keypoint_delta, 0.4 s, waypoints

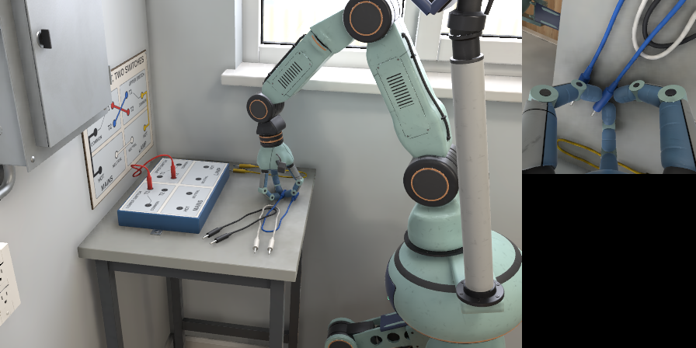R 61 665 1275, 18 98 -6, -93 19 32, 16, tips 0 -18 133, 14 7 132, -12 7 132. Base. Camera 1465, 1 43 90, 100 -1 0

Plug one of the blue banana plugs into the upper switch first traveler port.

R499503500498501501506499498t500500500i501501501m506497501
